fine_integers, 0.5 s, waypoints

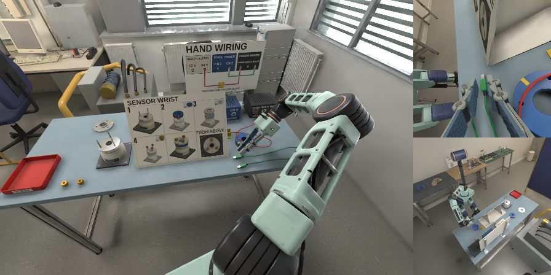R 430 -267 49, -5 72 -69, 93 -22 -30, 18. Base. Camera -5 102 666, 65 -28 -70, -40 -92 0
43048,-26725,4890,-19650,-13645,-5245,1850,0,0,0

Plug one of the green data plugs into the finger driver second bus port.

43215,-26719,4717,-19529,-13197,-4670,1850,-5,-9,0
